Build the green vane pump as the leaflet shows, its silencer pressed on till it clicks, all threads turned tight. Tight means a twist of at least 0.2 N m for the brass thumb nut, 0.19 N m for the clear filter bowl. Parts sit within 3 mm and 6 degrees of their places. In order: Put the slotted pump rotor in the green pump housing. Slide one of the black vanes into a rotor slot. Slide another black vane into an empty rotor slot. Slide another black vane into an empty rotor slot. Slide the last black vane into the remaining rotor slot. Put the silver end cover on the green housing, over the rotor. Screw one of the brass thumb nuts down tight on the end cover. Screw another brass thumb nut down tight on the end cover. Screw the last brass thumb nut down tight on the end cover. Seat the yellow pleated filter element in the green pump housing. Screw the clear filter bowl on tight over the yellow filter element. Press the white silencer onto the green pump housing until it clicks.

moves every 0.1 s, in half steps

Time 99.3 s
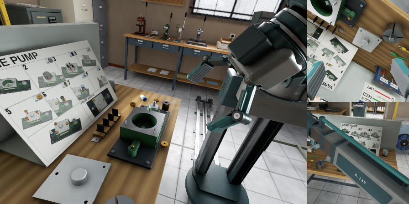C530 R523531309451584522521536409096e567490314

hold
B497500500
B488500500
B476500500
B464500500
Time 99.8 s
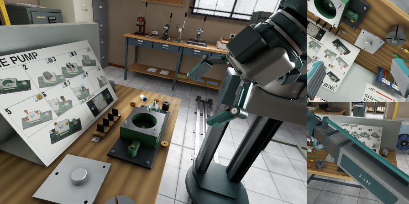C530 R524531312451584522521536409096e568490318

B454500500
B445500500
B437500500
B432500500
B430500500
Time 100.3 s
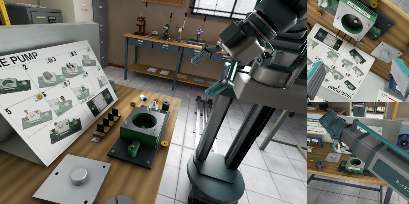C530 R533531344451584522521536409096e575490346

B430500500
B432500500
B436500500
B443500500
B451500500
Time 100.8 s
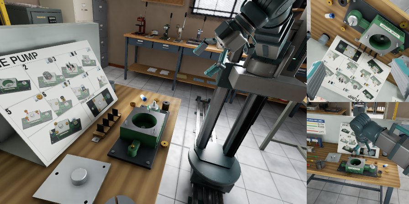C530 R541531376451584522521536409096e584490378

B461500500
B472500500
B485500500
hold
hold
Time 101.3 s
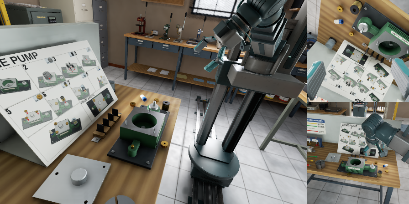C530 R544531385451584522521536409096e587490391

hold
hold
hold
hold
R493510495481524503500
R484518488462550509500
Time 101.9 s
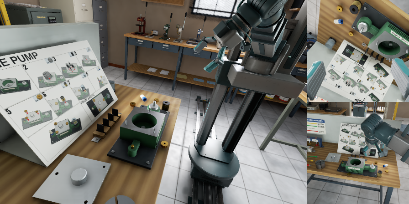C530 R544531385451584522519535408096e587490390

R474530482444578512500
R469536477431596514500
R467540475427608514500
R466542473424612511500
R464542472424616507500
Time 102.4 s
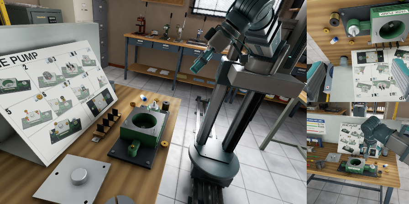C530 R539537381454588514467498406096e580494391

R463540474424616505500
R465540475427618502500
R465540475427618500500
R466540473430620496500
R466542473430620494500
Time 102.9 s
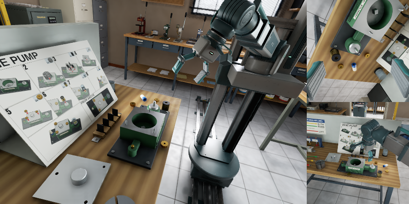C530 R531545375460592502411462475096e572499391

R465542475433622490500
R465540475433622488500
R465540475436622483500
R465540475438620481500
R467536477444610480500
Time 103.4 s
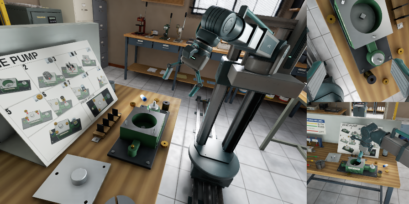C530 R525553370466594491424478561096e563504392

R473532480452594481500
R482520487468564487500
R491510493
hold
hold
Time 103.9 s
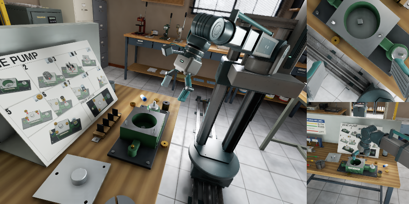C530 R521557368469594485456500590096e558507392

hold
hold
R488508470500494500460
R477516438500486500460
R463528396500476498460
R453536368500468498460
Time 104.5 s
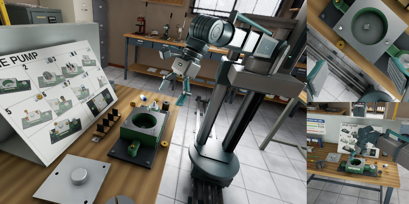C530 R519559361470594483451500587083e555509386

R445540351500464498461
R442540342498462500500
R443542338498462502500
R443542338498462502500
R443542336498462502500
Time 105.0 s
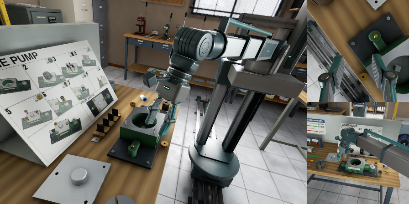C530 R508567331475594476431500573044e540515362

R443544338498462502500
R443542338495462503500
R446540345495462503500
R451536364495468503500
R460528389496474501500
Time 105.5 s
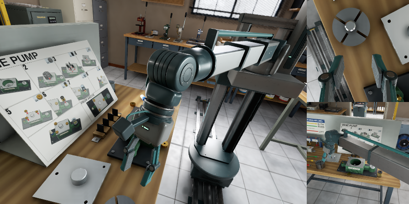C530 R499574303480593470417500555044e526523336

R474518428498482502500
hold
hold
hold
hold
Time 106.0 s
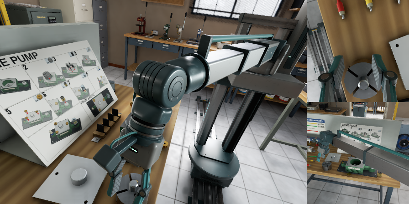C530 R495577291483593467412500547044e522525328

hold
hold
R510500530500502500500
R522500558
R531500581
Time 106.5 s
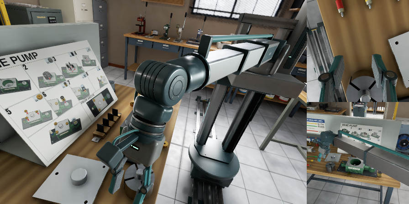C530 R495577293482593467412500547044e523525331

R532500584502502498500
R524500560
R513500534
hold
hold
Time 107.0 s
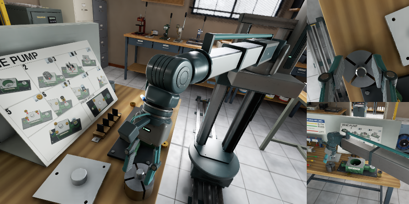C530 R500577305483593467412500548044e527525341

hold
hold
R507500519
R515500537
R521500552
R523500552500502500500
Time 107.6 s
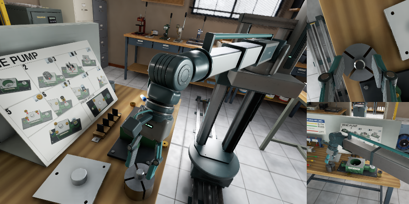C530 R501577309483593468412500548044e529525345

R517500537
hold
hold
hold
hold
R494514489
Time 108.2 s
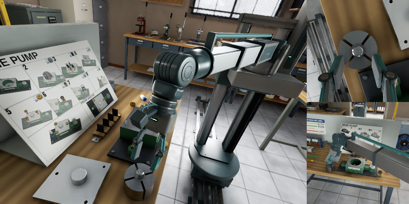C530 R503577314482593468413500549044e531525350

R489530480
R487544478
R490546482
R495532491
hold
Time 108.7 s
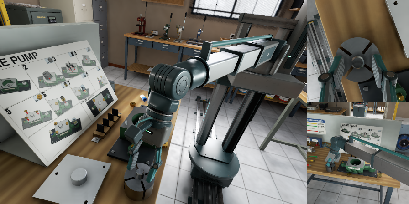C530 R501584311482593468413500549044e529530347

R500508500
R500504500500500500460
R500502500500500500460
R500500500500500500460
R500500500500500500464
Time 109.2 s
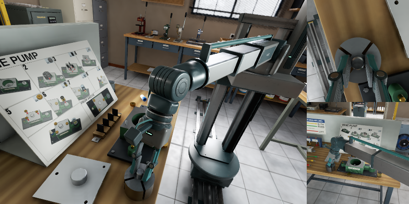C530 R501585311482593468413500549019e529531346

hold
hold
hold
hold
R501476508500504500500
R499450518502510500500
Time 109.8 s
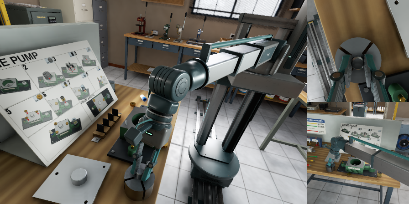C530 R501585311482593468413500549019e529531347

R500418544502522498500
R500390571502536498500
R503378602500546500500
R503388622500554500500
R502404636500556502500
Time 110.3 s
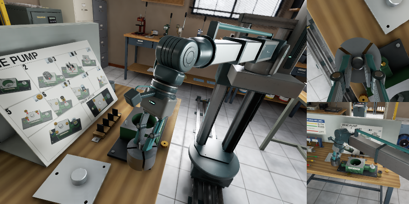C530 R501569324477594475426500567019e533516356

R503424646500556502500
R503450648498554502500
R501470646497552504500
R502494626497546504500
R502512599497538504500
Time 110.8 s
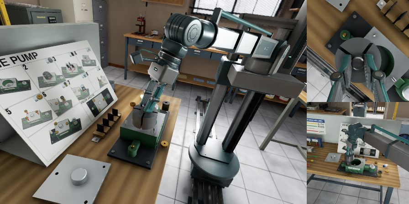C530 R501560349469594483452500587019e538509376

R503524563498524502500
R503530537
R501522518
R503508508500502502500
hold
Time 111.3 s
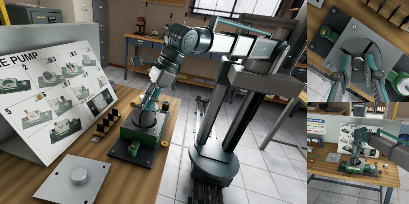C530 R501566359467593486464501593019e540515383

R504492503
hold
hold
R504504503
R504520503
R504534503
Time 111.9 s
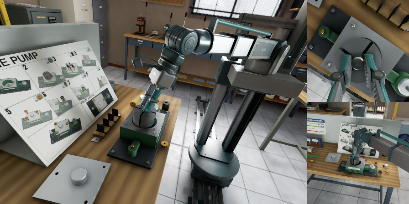C530 R501567360466593487464501593019e540516383

R502540502502500500500
R502534500
R504530501
R504526501
R504524503
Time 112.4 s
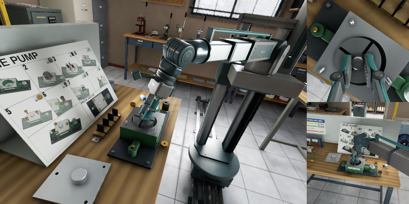C530 R501576360466593488464500593019e540523382

R504518503
hold
hold
hold
R500502500500500500511
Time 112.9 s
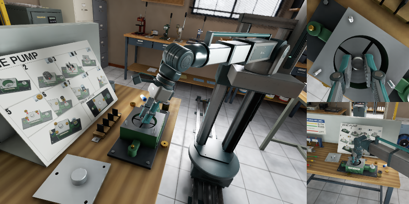C530 R501580360466593487464500593019e540526383

hold
hold
hold
hold
hold
R500496500
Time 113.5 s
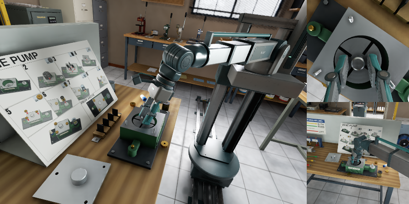C530 R501580360466593487464500593031e540526382

R500474500500502500500
R495452503500508498500
R468450512500522498500
R434464523501540496489
R398490536501554496500
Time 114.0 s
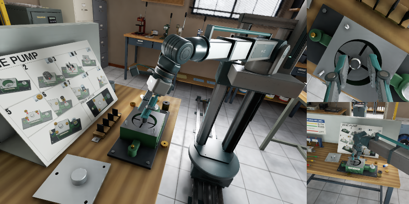C530 R498573361466594490473500596031e537521382

R375510542501562496500
R364522549500564498500
R364528547500562500500
R389536538502556502500
R423542527501546504500
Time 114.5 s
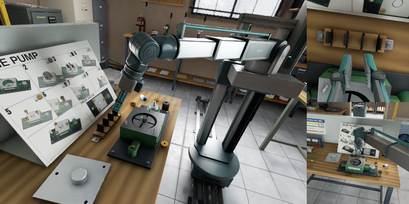C530 R475576369467594503510500600020e513523380

R457534516501530504500
hold
hold
R498502502500502500500
R500500500
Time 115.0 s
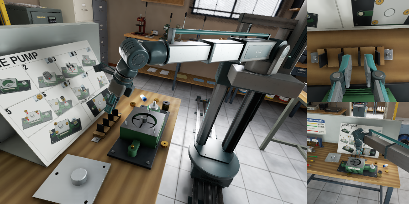C530 R468581371466594509526500597020e508527379

hold
R500502500
R500512502
R499524504
R501532504
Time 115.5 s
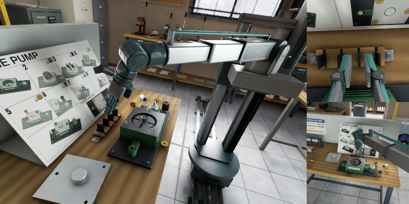C530 R467582371466594509526500596020e508529380

R502532502
R502524502
R500514500
hold
R500502500500500500480
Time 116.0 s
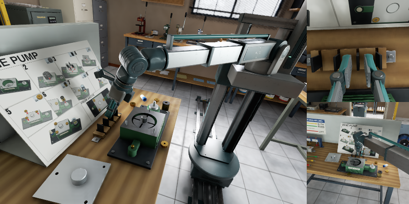C530 R468587372466594509526500596020e508532380

hold
R500500500
hold
hold
hold
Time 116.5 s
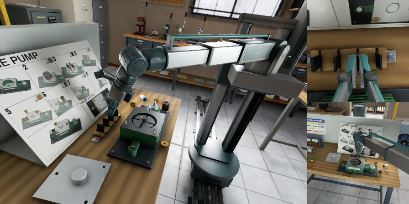C530 R468587372466594509526500596003e508533380

hold
hold
R500474500
R502450500500498500500
R508426499500486498500
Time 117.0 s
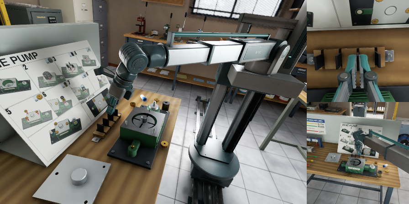C530 R468584372466594509526500596003e508530380

R523418497501470494500
R545420494502438488500
R570428490502410484500
R587446488500386486500
R595466488498376488500
